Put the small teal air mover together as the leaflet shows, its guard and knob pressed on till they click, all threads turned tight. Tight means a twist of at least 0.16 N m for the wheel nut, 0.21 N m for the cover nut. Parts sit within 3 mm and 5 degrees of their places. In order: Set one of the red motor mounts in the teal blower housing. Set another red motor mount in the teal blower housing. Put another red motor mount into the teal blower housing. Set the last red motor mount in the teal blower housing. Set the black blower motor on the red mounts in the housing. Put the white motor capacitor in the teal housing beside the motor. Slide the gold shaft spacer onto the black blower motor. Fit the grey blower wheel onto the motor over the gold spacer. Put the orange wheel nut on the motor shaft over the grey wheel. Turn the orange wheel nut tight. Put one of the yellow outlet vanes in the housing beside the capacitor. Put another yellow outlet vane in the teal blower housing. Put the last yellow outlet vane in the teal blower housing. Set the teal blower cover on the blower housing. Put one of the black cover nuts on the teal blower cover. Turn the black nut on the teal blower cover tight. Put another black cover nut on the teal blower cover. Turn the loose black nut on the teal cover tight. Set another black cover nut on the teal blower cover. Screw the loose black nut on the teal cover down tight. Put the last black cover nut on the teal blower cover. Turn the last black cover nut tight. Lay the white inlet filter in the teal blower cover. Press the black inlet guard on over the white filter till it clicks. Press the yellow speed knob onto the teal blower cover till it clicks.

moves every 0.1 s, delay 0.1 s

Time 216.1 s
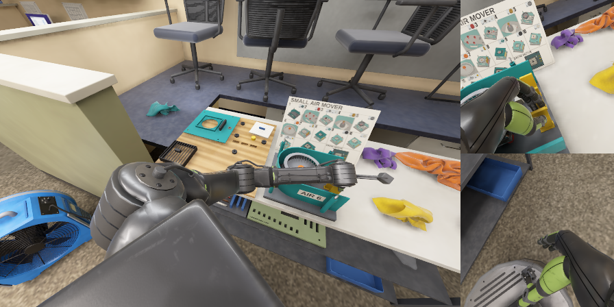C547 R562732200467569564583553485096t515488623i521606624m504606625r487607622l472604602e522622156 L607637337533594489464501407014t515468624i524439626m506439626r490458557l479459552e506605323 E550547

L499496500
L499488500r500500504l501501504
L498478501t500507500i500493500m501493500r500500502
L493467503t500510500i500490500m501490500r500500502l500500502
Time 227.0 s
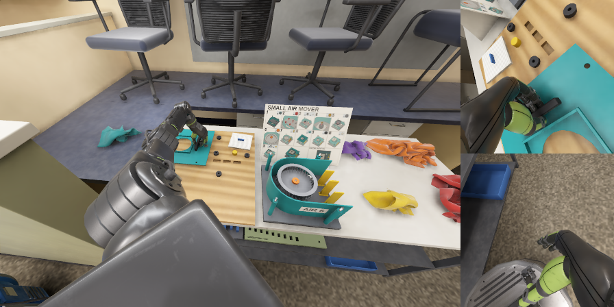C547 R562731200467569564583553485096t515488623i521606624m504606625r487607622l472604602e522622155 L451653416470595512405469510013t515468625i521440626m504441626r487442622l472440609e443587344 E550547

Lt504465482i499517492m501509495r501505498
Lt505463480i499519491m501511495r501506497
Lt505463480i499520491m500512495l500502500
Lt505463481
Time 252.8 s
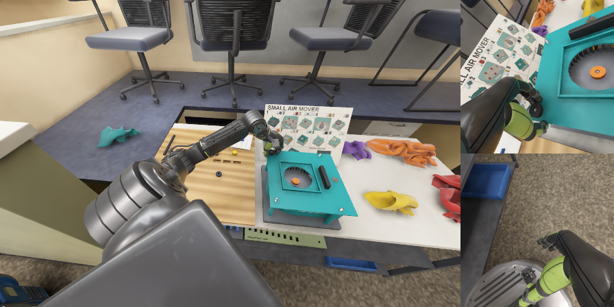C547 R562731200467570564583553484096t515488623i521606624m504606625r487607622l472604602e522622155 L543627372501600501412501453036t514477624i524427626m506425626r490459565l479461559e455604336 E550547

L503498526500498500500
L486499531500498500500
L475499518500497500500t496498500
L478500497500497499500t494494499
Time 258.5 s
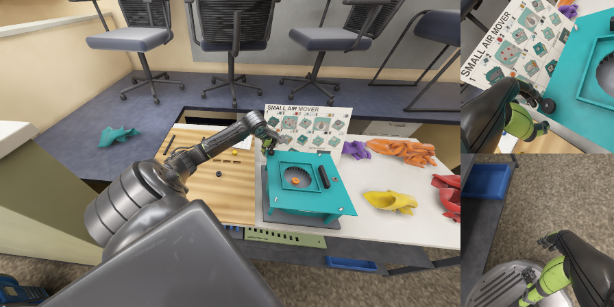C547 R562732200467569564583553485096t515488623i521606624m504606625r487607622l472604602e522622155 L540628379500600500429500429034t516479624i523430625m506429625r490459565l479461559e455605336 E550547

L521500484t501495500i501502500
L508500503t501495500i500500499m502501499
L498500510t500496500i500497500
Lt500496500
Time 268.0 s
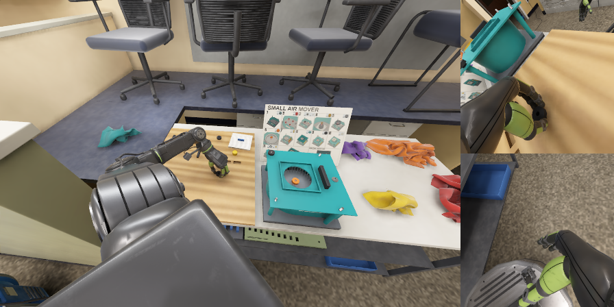C547 R562732200467570564583553485096t515488623i521606624m504606625r487607622l472604602e523622156 L484657367500600500411500545020t516474624i524441625m506436625r490460558l479459553e421598323 E550547

L501466501t500487497r500499499
L502455500
L506449497t500486497r500499499
L512450494t500485496i498505498r499499499
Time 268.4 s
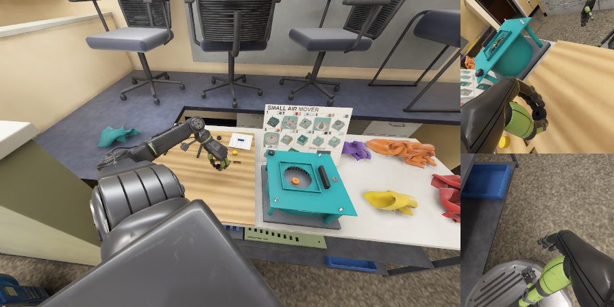C547 R562732200467569564583553485096t515488623i521606624m504606625r487607622l472604602e523622156 L484642367500600500411500545020t516474624i524441625m506436625r490458557l478459551e417593324 E550547

L522455489m500509496
L532462484i499506498r500499499
L541474479499499500500
L546483477e513488519
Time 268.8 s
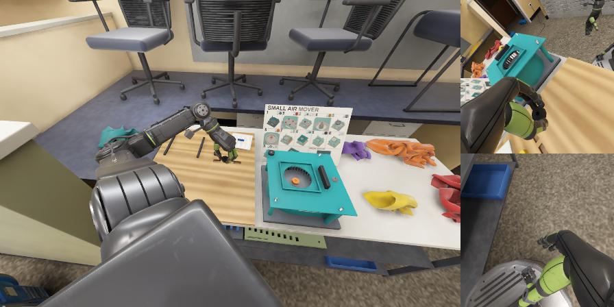C547 R562732200467569564583553485096t515488623i521606624m504606625r487607622l472604602e523622156 L495624362500600501411500545020t516473624i524440625m506437625r490458556l478458551e417587329 E550547

L548491475
L549494475
L550496474
L550496474
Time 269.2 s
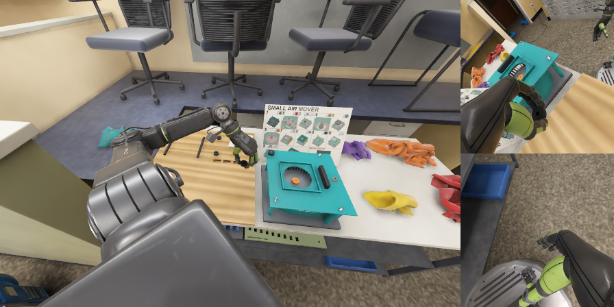C547 R562732200467570564583553485096t515488623i521606624m504606625r487607622l472604602e523622156 L514620351499600500410499544020t516473624i524441625m506437625r490457556l478458551e425584337 E550547

L550496474
L550495474
L549495474
L548496474
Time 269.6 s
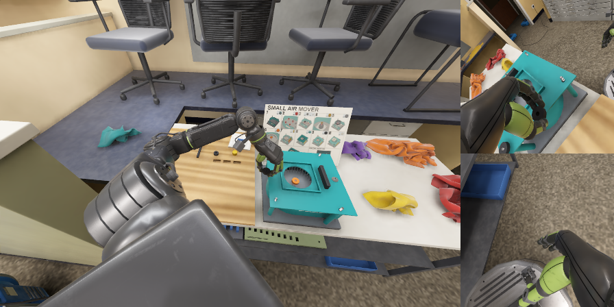C547 R562732200467570564583553485096t515488623i521606624m504606625r487607622l472604602e522622156 L535619340499600500410499543020t516473624i524441625m506437625r490457556l478458551e443593341 E550547

L548496474
L548495473
L548495474
L547496474
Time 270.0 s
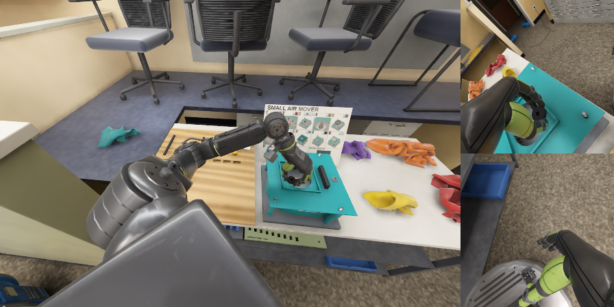C547 R562732200467570564583553485096t515488623i521606624m504606625r487607622l472604602e522622156 L555618330499600500410500543020t516473624i524441625m506437625r490457556l478458551e464599342 E550547

L547496474
L546495475
L546495475
L546496475
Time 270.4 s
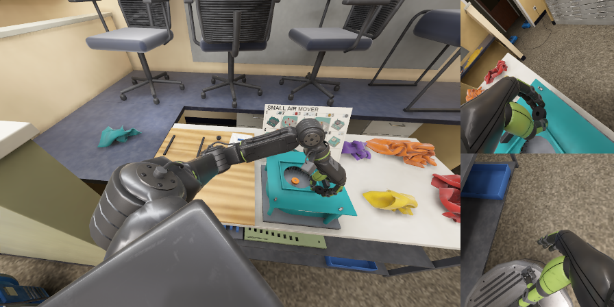C547 R562732200467569564583553485096t515488623i521606624m504606625r487607622l472604602e522622156 L573617320499600499410499543020t516473624i524441625m506437625r490457556l478458551e486600338 E550547

L543501476501500500500
L536507480
L521514488
L507517496t499485496i499505499
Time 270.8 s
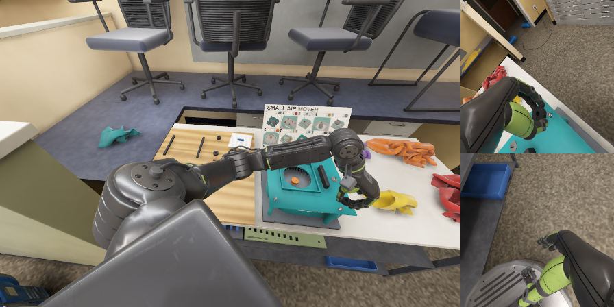C547 R562732200467569564583553485096t515488623i521606624m504606625r487607622l472604602e522622156 L591618311498600500410498543020t516473624i524441625m506437625r490457556l478458551e503598332 E550547

L499513500
L498504501
L498500501500500499500
hold
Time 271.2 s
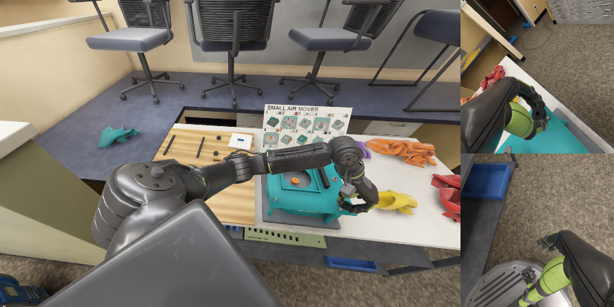C547 R562732200467569564583553485096t515488623i521606624m504606625r487607622l472604602e522622156 L593623309499600500410499543020t515473624i524441625m506436625r490457556l478458551e504600330 E550547

hold
L498500500
L496501500
L497503500
L498504500
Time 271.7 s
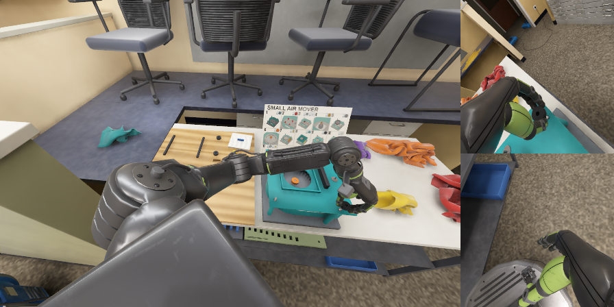C547 R562732200467569564583553485096t515488623i521606624m504606625r487607622l472604602e522622156 L592623309499600500410499543020t515473624i524441625m506436625r490457556l478458551e503600330 E550547

L499505500
L499505500
L499506500
L499505500
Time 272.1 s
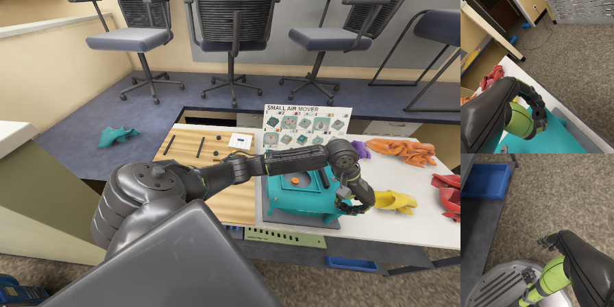C547 R562732200467569564583553485096t515488623i521606624m504606625r487607622l472604602e522622156 L592625309499600500410499543020t515473624i524441625m506436625r490457556l478458551e502601329 E550547

L499504500
L499503500
L499502500
L499501500
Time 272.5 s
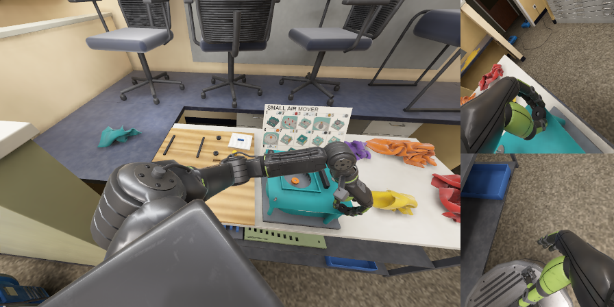C547 R562732200467569564583553485096t515488623i521606624m504606625r487607622l472604602e522622156 L592628309499600500410499543020t515473624i524441625m506436625r490457556l478458551e501602329 E550547

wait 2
Lt500492498i499502499m500505498
L499501500t501500500i500501500m500501500
Lt500502500i500498500m500498500
Lt500504500i500496500m500496500
Lt500505500i500488500m500493500r500501502l500501501
Lm500494500r500502506l500501504
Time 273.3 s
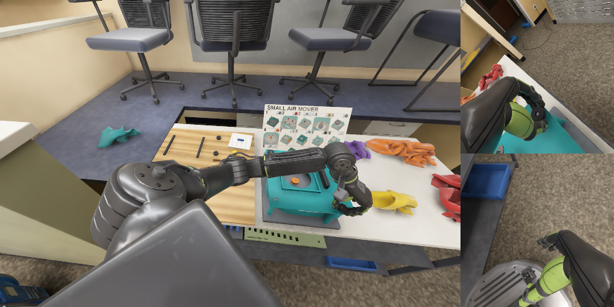C547 R562732200467569564583553485096t515488623i521606624m504606625r487607622l472604602e522622156 L592628309499600500410499543024t515476624i524439625m506434625r490457556l478458551e501602329 E550547

Lt500501500i500493500m500497500r500502506l500501503
Lt500499500r500503504l501501505
L500498496500499500500t500498500r500500504l500500503
L502497488500498499500l500500503
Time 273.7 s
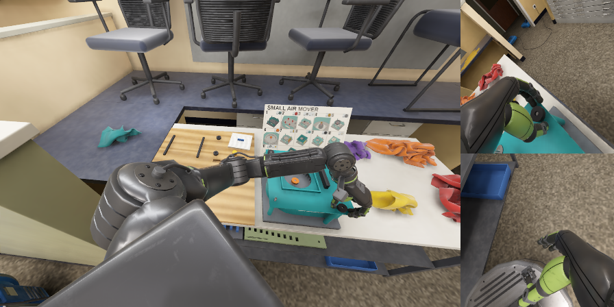C547 R562732200467569564583553485096t515488623i521606624m504606625r487607622l472604602e522622156 L592628309499600500410499543035t515479624i524429625m506429625r490460562l478460555e501602329 E550547

L506497494500497499500r500499503l500500502
L512498517500496499500
L507498530500496500500r500500502
L492499526500497500500t495494499l500500501
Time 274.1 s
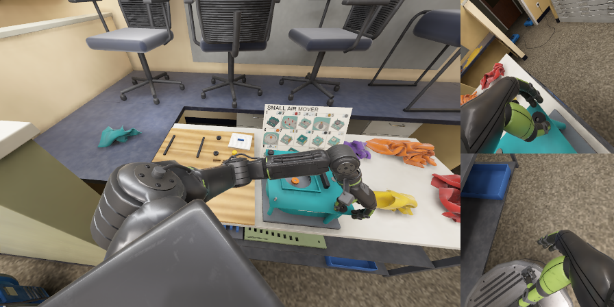C547 R562732200467569564583553485096t515488623i521606624m504606625r487607622l472604602e522622156 L595628309500600500408500539038t520482625i524429625m506429625r490460565l478460558e503602328 E550547

L481500503500497500500
L477500474500497500500t500499500
L488499464500497500500l501501501
L507500476500497500500i500505500m501502500
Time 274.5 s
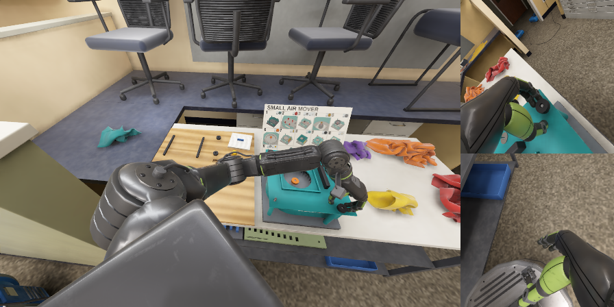C547 R562732200467569564583554485096t515488623i521606624m504606625r487607622l472604602e521622155 L589627311500600500406500534035t515477624i524425626m505427625r490460566l478460559e498604329 E550547

L520499501500497500500i500501500m501504499
L520499525500497500500
L506499533500497500500
L489500527500496499500t494495499
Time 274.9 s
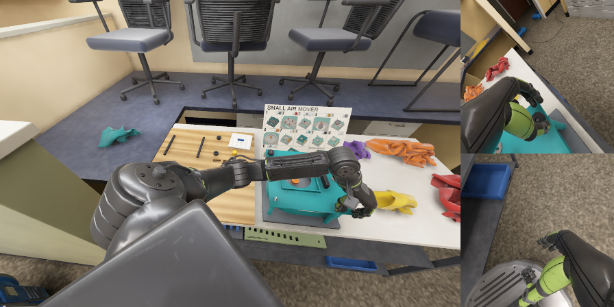C547 R562732201467569564583553485096t515488623i521606624m504606625r487607622l472604602e522622156 L595628309500600500405500530037t521481625i524430625m506429625r490460566l479461560e503603328 E550547

L480500501500497499500t496495499
L480500472500497500500t499499500
L492499463500497501500
L510499475500497501500i500506499m500502500
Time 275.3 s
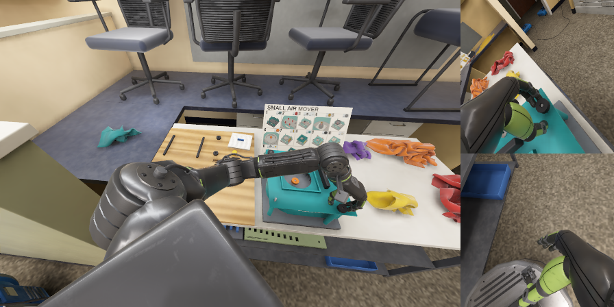C547 R562732200467569564583553485096t515488623i521606624m504606625r487607622l472604602e522622155 L590628313501600500403501525035t514477624i524424626m506429625r490460566l479461560e497605328 E550547

L519499503500497500500i500501500m500504500
L517499527500497500500m500501500
L502500533500497500500
L487500526500496499500
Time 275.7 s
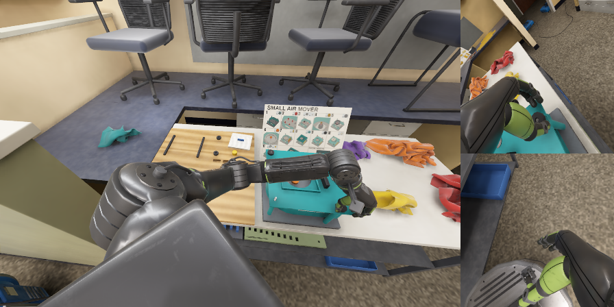C547 R562732201467569564583553485096t515488623i521606624m504606625r487607622l472604602e522622156 L595628310499600500402499520037t520481625i524429625m506429625r490460566l479461560e502604327 E550547

L480500500499497499500t497495499
L483499470500497499500t500499500
L496499462500497500500
L512499476500497501500i500506499
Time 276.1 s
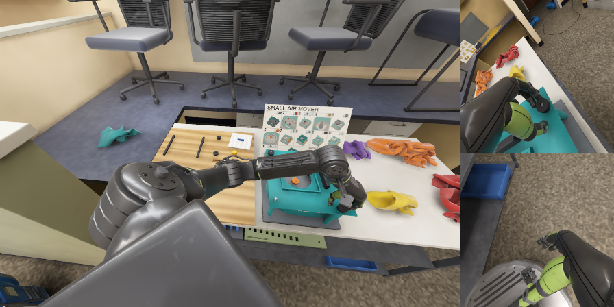C547 R562732200467569564583553485096t515488623i521606624m504606625r487607622l472604602e522622155 L590628311501600500401501515036t514477624i524424626m506428626r490460566l479461560e497606327 E550547

L519499504500497500500i500501500
L514499528500497500500
L499499534500497500500
L484500525500496500500t494496499
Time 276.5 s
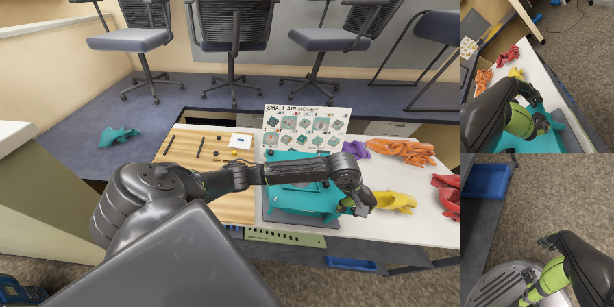C547 R562732201467569564583553485096t515488623i521606624m504606625r487607622l472604602e522622156 L595628310500600500401500510037t521481625i524429625m506429625r490460566l479461560e502605326 E550547

L480500498500497499500t496494499
L486500468500497499500t499498500
L500499461500497500500
L514499478500498501500i500506499
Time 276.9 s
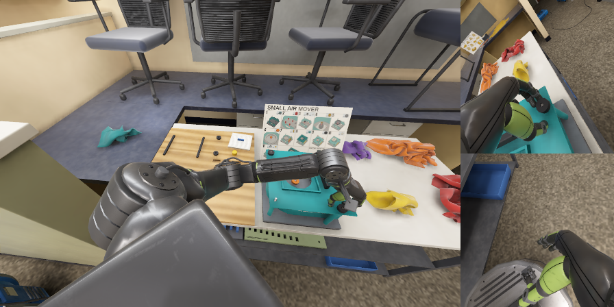C547 R562732200467570564583553485096t515488623i521606624m504606625r487607622l472604602e522622155 L590628310501600500400501505036t514477624i524424626m506427626r490460566l479461560e497608326 E550547

L518499507500497501500i500501500
L511499530500497500500
L496499533500497500500
L482499524501496499500t494496499
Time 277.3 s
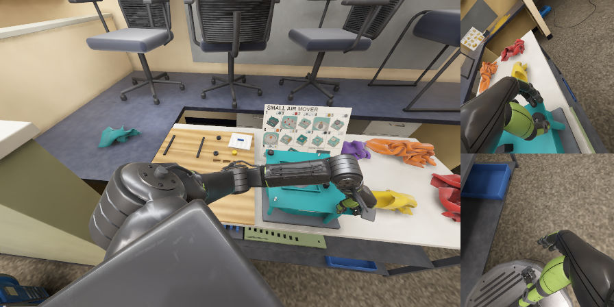C547 R562732201467569564583553485096t515488623i521606624m504606625r487607622l472604602e522622156 L595628310500600499400500501036t520481625i524429626m506429625r490460566l479461560e502606325 E550547

L481500496500497499500t496495499
L490500467500497500500t499499499
L504499461499497500500
L516499479499497500500t501501500i500506499
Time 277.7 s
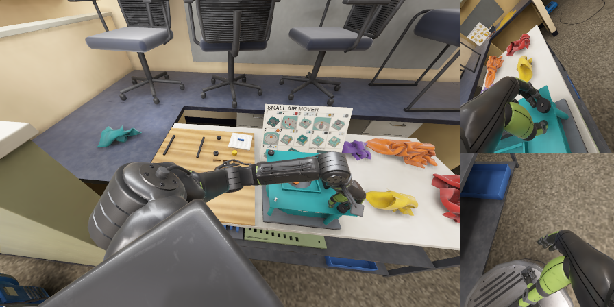C547 R562732200467570564583553485096t515488623i521606624m504606625r487607622l472604602e522622155 L590628310501600501400501495035t514476624i524424626m506428626r490460566l479461560e498608324 E550547

L517499508500497500500i500501499
L508499531500497500500
L493500534500497500500i500499500
L480500522501496500500
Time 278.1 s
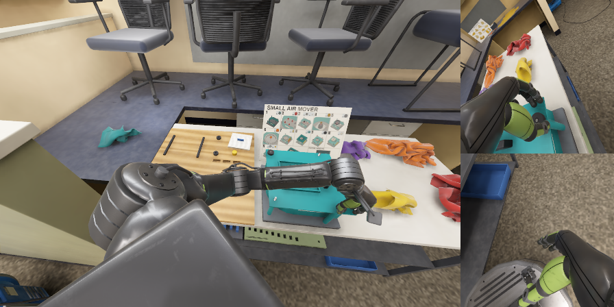C547 R562732201467569564583554485096t515488623i521606624m504606625r487607622l472604602e522622156 L595628310500600499400500491036t520481625i524430625m506429625r490460566l479461560e502607324 E550547

L481500493500497500500t496495499
L493499466500497500500t499498500
L508499462500497500500t500499500i500503500
L518499481500498500500i500506499
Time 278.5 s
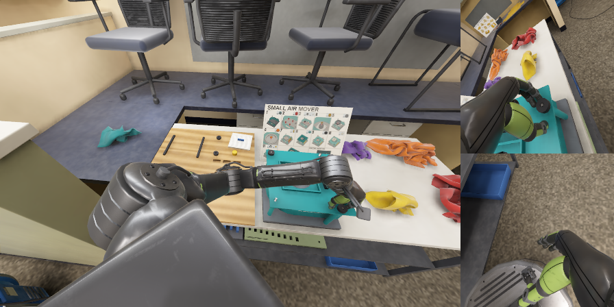C547 R562732200467570564583553485096t515488623i521606624m504606625r487607622l472604602e522622155 L590628310501600500401501485036t515477624i524424626m506427626r490460566l479461560e498610323 E550547

L516499510500497500500i500502500
L504499532500497500500
L489500532500497500500i500499500
L478500520500496499500t494497499
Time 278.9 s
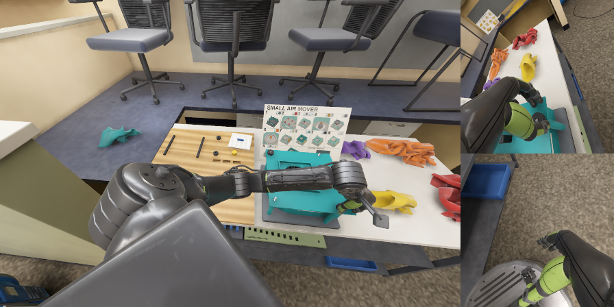C546 R562732201467569564583554485096t515488623i521606624m504606625r487607622l472604602e522622157 L595628311500600500402500481035t521480625i524430625m506429625r490460566l479461560e502608322 E550547

L483500492499497499500t496496499
L497499466500497500500t499499500
L506499459500498500500i500503500
L504499473m500501500
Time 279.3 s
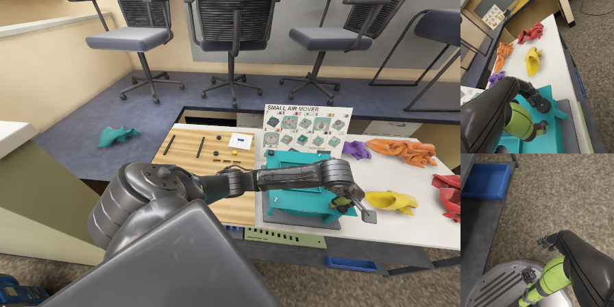C547 R562732200467570564583553485096t515488623i521606624m504606625r487607622l472604602e522622155 L590628310501600500403501475036t514477624i524425626m506428625r490460566l479461560e499611321 E550547

Lm500505499
hold
hold
hold
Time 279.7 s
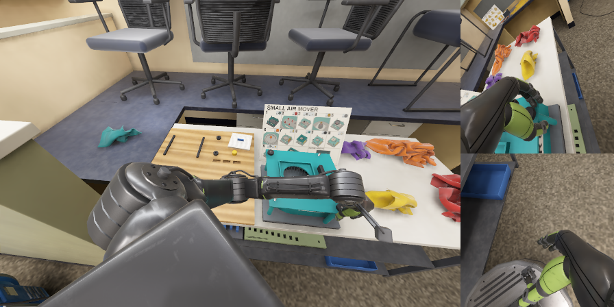C547 R562732200467569564583553485096t515488623i521606624m504606625r487607622l472604602e522622156 L591628304501600500403501474032t515477624i524430625m506429625r490460566l479461560e501612319 E550547

hold
L498500500
L498500501
hold
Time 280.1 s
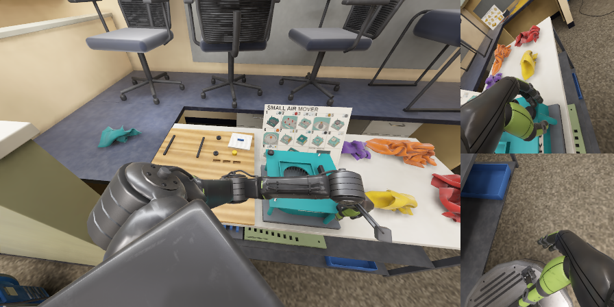C547 R562732200467569564583553485096t515488623i521606624m504606625r487607622l472604602e522622156 L591628304501600500403501475032t515477624i524430625m506430625r490460566l479461560e501612319 E550547

Lm500499500
hold
L500499502
L508500507
L515500514
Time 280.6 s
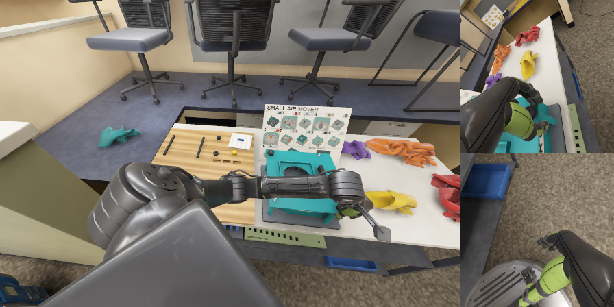C547 R562732200467569564583553485096t515488623i521606624m504606625r487607622l472604602e522622156 L591628304501600500403501475033t515477624i524430625m506429625r490460566l479461560e501612319 E550547

L509500526
L495500534
L482500525
L477500505t496495499
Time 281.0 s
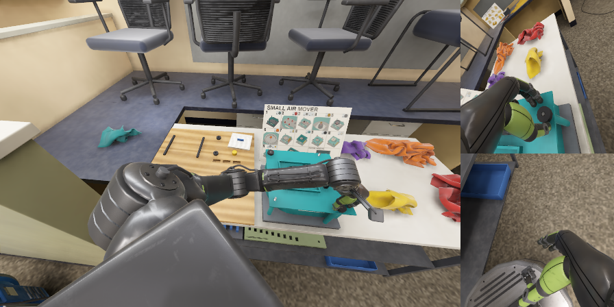C547 R562732201467569564583554485096t515488623i521606624m504606625r487607622l472604602e522622156 L593629314501600500403500475037t518481625i524430625m506429625r490460566l479461560e501609322 E550547

L489500477t499499500
L505499461
L516499470t501500500
L519499495i500505499m501506499
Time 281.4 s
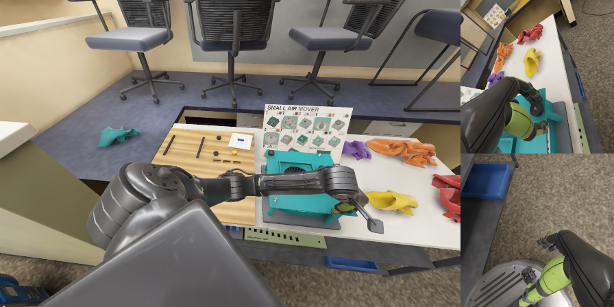C547 R562732200467570564583553485096t515488623i521606624m504606625r487607622l472604602e522622155 L590629308501600500404501474037t514477625i524426626m506424626r490460566l479461560e499612319 E550547

L509499523i500501500
L495500535m500501500
L482500526i500499500
L478500506t495496499
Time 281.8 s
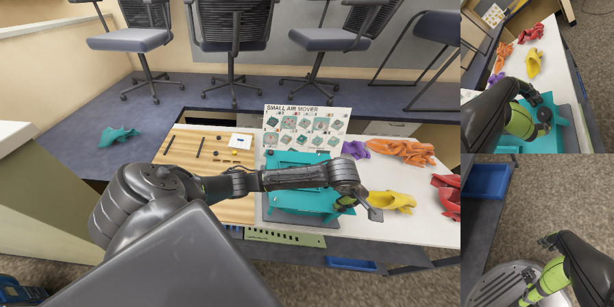C547 R562732201467569564583553485096t515488623i521606624m504606625r487607622l472604602e522622156 L593629315501600500403501474035t517480625i524430625m506429625r490460566l479461560e501610322 E550547

L489500477t498499500e497505496
L504499462t500495500m500505500
L509499476i501502499
L508499499499502501500t500495500i500500499m502502499
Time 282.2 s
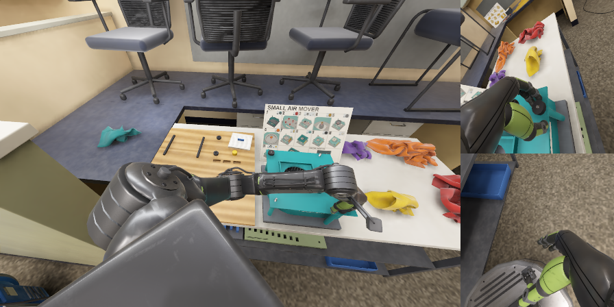C547 R562732200467570564583553484096t515488623i521606624m504606625r487607622l472604602e522622155 L590629309501600501404501473036t514477624i524423626m505427626r490460566l479461560e499611320 E550547

L503500508t500496500i500496500m501503498
L500499506t500496500
Lt500496500
Lt500495499i500503500m500503500r500500499l500500499
